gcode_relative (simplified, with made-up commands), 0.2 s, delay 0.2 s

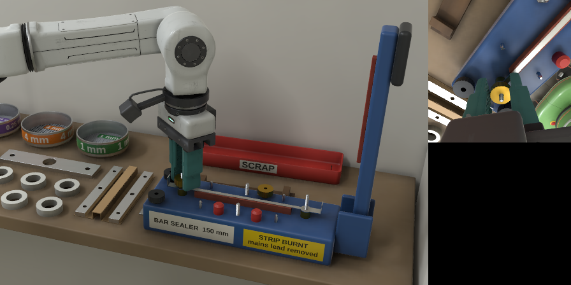R 777 -296 80, 0 0 -100, -78 -63 0, 26. Camera -92 -416 618, 88 8 -48, 10 -99 3

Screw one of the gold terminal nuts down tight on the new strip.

G91 G1 X-3.2 Y-0.1 Z-0.1 A0.0 B-0.1 C-24.9 S19.2
